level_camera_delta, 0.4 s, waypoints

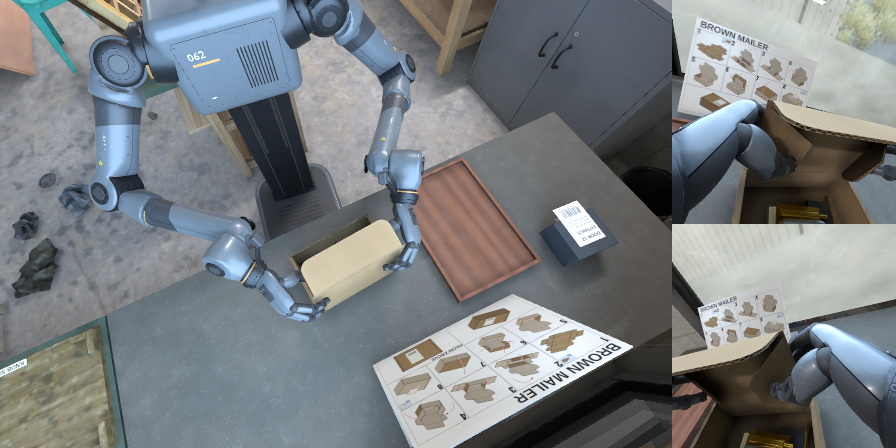R -87 713 131, 80 57 21, 26 -1 -97, 33, tips 17 23 123, 26 71 124, 6 74 124, -15 74 121. L 59 721 210, -63 57 -53, -65 0 76, 27, tips 16 -27 122, 26 -70 124, 6 -72 124, -15 -72 121. Base. Camera 1690, -6 92 38, 100 7 0

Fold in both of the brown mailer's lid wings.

R512500499500500500487t501509498i500495499m500496500r500497500 L496499490500500500495t501498500i500502500m500503500r500501500 B500500501
